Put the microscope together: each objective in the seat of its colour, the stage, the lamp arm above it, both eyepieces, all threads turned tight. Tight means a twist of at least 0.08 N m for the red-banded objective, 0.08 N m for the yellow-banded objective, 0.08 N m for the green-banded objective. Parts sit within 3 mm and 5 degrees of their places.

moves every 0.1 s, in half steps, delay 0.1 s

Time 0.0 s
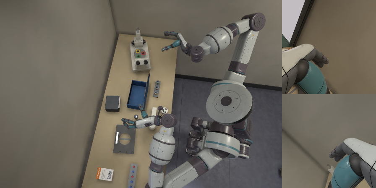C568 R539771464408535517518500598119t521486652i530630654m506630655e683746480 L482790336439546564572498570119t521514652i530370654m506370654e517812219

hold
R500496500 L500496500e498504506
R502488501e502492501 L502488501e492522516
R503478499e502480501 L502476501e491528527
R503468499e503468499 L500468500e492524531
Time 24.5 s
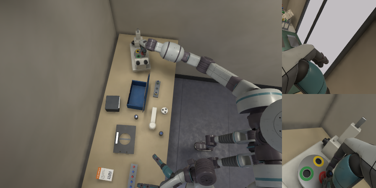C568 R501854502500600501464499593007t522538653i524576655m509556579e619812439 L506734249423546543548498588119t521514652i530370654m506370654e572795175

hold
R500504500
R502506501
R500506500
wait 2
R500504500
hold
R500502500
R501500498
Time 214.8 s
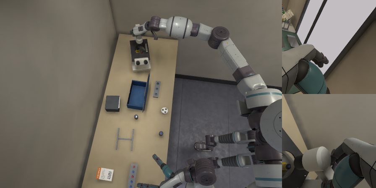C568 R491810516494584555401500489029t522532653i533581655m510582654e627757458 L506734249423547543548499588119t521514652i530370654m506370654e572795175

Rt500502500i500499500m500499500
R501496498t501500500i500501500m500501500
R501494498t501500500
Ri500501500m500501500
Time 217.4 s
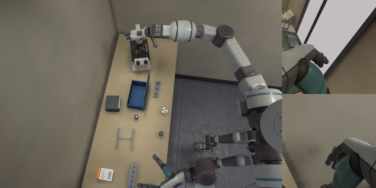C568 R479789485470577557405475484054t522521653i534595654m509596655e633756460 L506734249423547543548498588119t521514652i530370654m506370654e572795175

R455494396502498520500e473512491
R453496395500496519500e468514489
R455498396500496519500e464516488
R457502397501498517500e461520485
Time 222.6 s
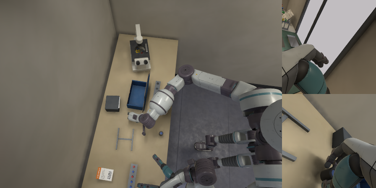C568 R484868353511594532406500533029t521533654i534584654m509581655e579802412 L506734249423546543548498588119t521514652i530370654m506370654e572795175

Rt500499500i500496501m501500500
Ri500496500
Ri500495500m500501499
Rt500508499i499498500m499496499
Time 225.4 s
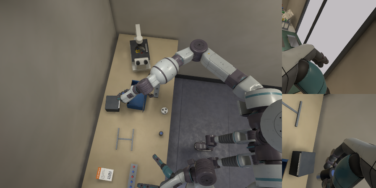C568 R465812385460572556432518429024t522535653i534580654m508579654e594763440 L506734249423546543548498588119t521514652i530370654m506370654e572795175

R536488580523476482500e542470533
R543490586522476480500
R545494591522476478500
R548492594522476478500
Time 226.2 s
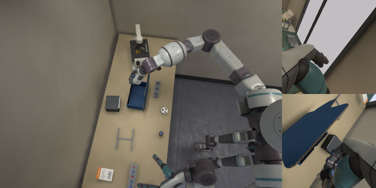C568 R484810423459564565469557424024t522535653i534580654m508579654e613755452 L506734249423546543548498588119t521514652i530370654m506370654e571795175

R539514585520482477500
R529516569517486480500
R521514551514488484500
R512514534511492487500
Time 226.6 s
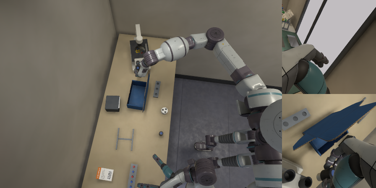C568 R491812438460562567486569429024t522535653i534580654m508579654e617755454 L506734249423546543548499588119t521514652i530370654m506370654e571795175

R504512520509496492500t500515496i498492498m501493498
R501506509506498496500t500512497i498494498m501494498
R499502502
R500500500
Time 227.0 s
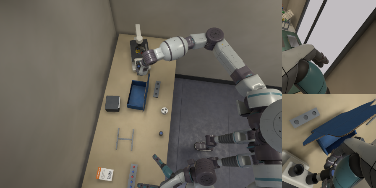C568 R492814441461561569491572431024t521535653i534580654m509579654e616755454 L506734249423547543548498588119t521514652i530370654m506370654e571795175

R500500500
hold
R499500502t500511497i499494499m500494498
R498502506498500499500i499495499m500495498
R499504508496500501500t500510498
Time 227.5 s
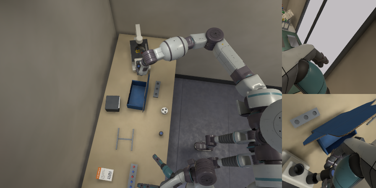C568 R492814441461561569491572431025t521535653i534580655m509579654e616755454 L506734249423546543548498588119t521514652i530370654m506370654e571795175

R499504508496502501500
R499504508496502499500t500509498
R499504508496500499500
R499506510
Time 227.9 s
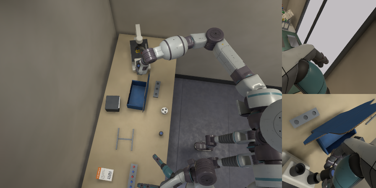C568 R491815443462564567491570429025t521535654i534580655m509580654e617756454 L506734249423546543548498588119t521514652i530370654m506370654e571795175

R499506510
R499506508e502494501
R499508508
R499506508
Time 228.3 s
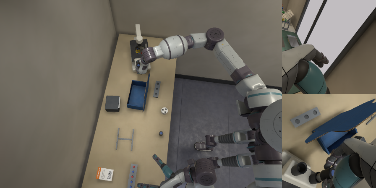C568 R491816445461564567491569429025t521535653i534580655m509580654e617755454 L506734249423546543548499588119t521514652i530370654m506370654e571795175

R499510508
R499508508
R499508508
R499508508
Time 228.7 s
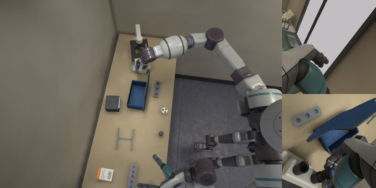C568 R491818446461564567491569429025t521535653i534580655m509580654e617756454 L506734249423547543548498588119t521514652i530370654m506370654e571795175

R499508508
R497508508
R497506508
R498506506
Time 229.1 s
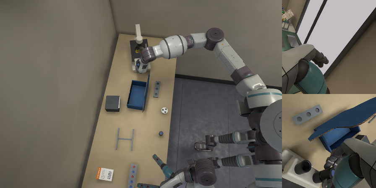C568 R491820448461564567491569429025t521535653i534580655m509580654e617756454 L506734249423546543548498588119t521514652i530370654m506370654e571795175

R500504506
R501504504
R501504504
R499506504t500511497
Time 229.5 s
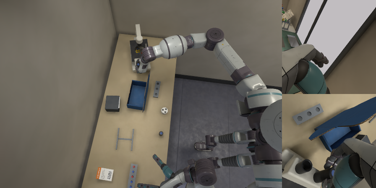C568 R491821448461564567491569429025t521534653i534580655m509579654e617756455 L506734248423546543548498588119t521514652i530370654m506370654e571795175

Rt501512497m499494498
Rt501513497i499494499
hold
Rt501509498i499496499m500495499
R499504504t500503499i500499499m500498499
R499502502t500499500i500501500m500501500
hold
R502500501i500501500m500501500
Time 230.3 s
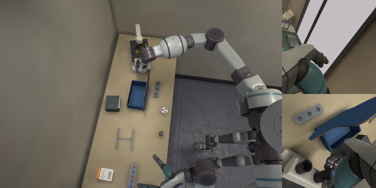C568 R491821448461564567491569429027t521533653i534581655m508580654e617756455 L506734249423546543548498588119t521514652i530370654m506370654e571795175

Rt500499500i500501500m500501500
Rt500497500i500503500m500503500
Rt501493500i500507500m500508500
Rt501492500i500509500m501511500
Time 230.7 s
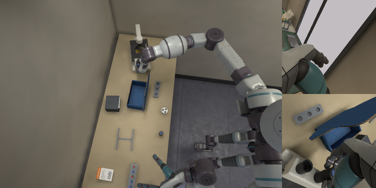C568 R491821449461564567491569429034t521530653i534585655m508584654e618756455 L506734249423546543548498588119t521514652i530370654m506370654e571795175

Rt500495500m501507500
Rt500498500i500503500
R499498497
R497486490t500497500i500503500m500503500
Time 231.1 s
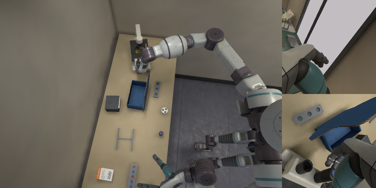C568 R491821448461564567491569429046t521525653i534591655m509591654e618756455 L506734249423546543548498588119t521514652i530370654m506370654e571795175

R496470480497500501500t500496500i500504500m500504500
R495450465492496504500
R495434454488492504500
R498422442483490507500
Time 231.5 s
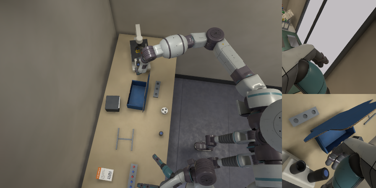C568 R490811442458566563492566425053t521521653i534595655m509595654e617755455 L506734249423546543548498588119t521514652i530370654m506370654e571795175

R502420433478488509500e511480504
R506420426478486509500e513478504
R507420422480486510500
R514432416481486506500
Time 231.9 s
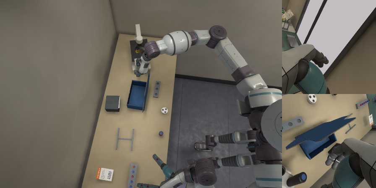C568 R490795426449571549495554416054t521521653i534595655m509595654e620751455 L506734249423547543548498588119t521514652i530370654m506370654e572795175

R514434414483486507500
R520442410484486505500
R526454405486484504500
R533470402489482502500e498490499
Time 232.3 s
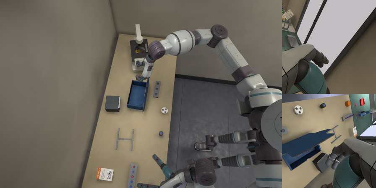C568 R494783407442573535501544410054t521521653i534595655m509595654e620750456 L506734249423547543548498588119t521514652i530370654m506370654e572795175

R540488400489482501500
R546508402490482499500
R549524407491482497500
R549542411491482495500
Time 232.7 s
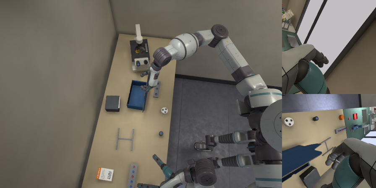C568 R502784386438575523513538408054t521521653i534595655m509595654e620750456 L506734249423546543548498588119t521514652i530370654m506370654e572795175

R550550416491482495500e505510504
R550558420489482494500
R551562424489482496500
R552566427489482496500
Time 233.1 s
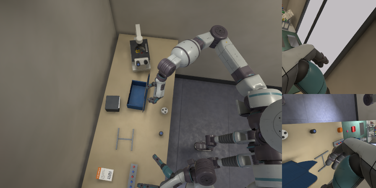C568 R512795369438578510525532409054t521521653i534595655m509595654e621753456 L506734249423546543548498588119t521514652i530370654m506370654e571795175

R552570429489482496500
R550572433487482496500
R548574434487484496500e502520501
R545576435487484496500
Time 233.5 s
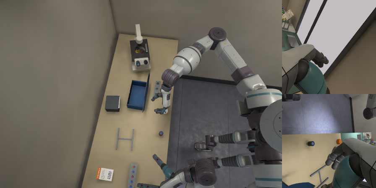C568 R523809354440580497536524410054t521521653i534595655m509595654e621758456 L506734249423547543548498588119t521514652i530370654m506370654e571795175

R545578435486484497500
R545582437486482497500
R542582438486482497500
R537584441484482499500e488536492
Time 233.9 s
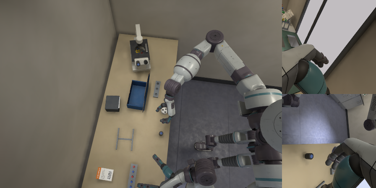C568 R532826340443580482547515413054t521521653i534595655m509595654e619764455 L506734249423546543548498588119t521514652i530370654m506370654e572795175

R534586442484484499500e485538489
R528586448483484501500e484542486
R522584455485484501500
R512574466485486499500
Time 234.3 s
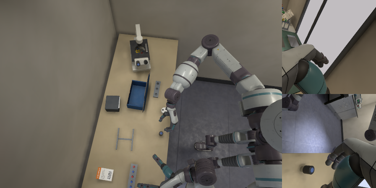C568 R538843328445577467557505418054t521521653i534595655m509595654e616773452 L506734249423547543548498588119t521514652i530370654m506370654e572795175

R505562474487488500500
R497548484491490501500
R495534490493494502500
R496516494
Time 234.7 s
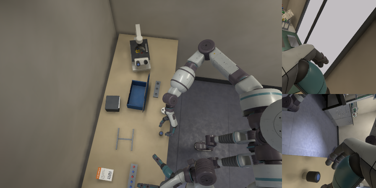C568 R538854324448574458563500422054t521521653i534595655m509595654e614781449 L506734249423547543548499588119t521514652i530370654m506370654e572795175

hold
hold
hold
R499514497
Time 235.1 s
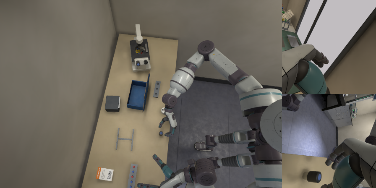C568 R538854324448574457563500422054t521521653i534595655m509595654e614781449 L506734249423546543548498588119t521514652i530370654m506370654e572795175

R496530494e487510489
R492540491e483512488
R491540490503500499500
R491538490
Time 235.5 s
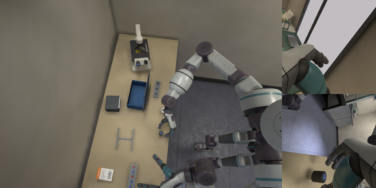C568 R537861322448574458563500422054t521521653i534595655m509595654e611784447 L506734249423547543548498588119t521514652i530370654m506370654e572795175

R492536491500500500500t500503500i500498500m500498500
R494530494t500507500i500495500m500495500
R495522496i500495500
R496510499t500505500i500495500m500495500
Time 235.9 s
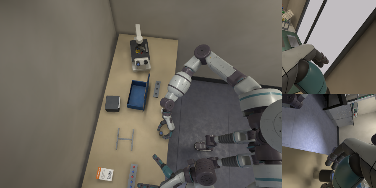C568 R536868321448574458563500422044t521526653i534591655m509591654e609788445 L506734249423547543548499588119t521514652i530370654m506370654e572795175

Rt500504500i500495500m500495500
R500500500t500504500i500494500m500495500
Rt500504500i500494500m500495500
Rt500504500i500494500m500495500
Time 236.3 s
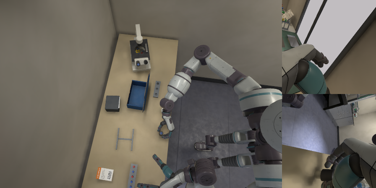C568 R535868321448574458563500422033t521531653i534584655m509585654e609788445 L506734249423546543548498588119t521514652i530370654m506370654e572795175

Rt500505500i500494500m500495500
Rt500505500i500494500m500495500
Rt500501500i500499500m500499500
Rt501508498i499497499m500497499
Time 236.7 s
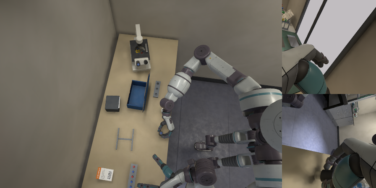C568 R535868321448574458563500422028t521532654i534580655m509582655e609788445 L506734249423546543548498588119t521514652i530370654m506370654e572795175

Rt501515496i499494498m499494497
Rt502519494i499492497m499492496
Rt501517495i499492497
R500498500t501518495i498490497m500490497
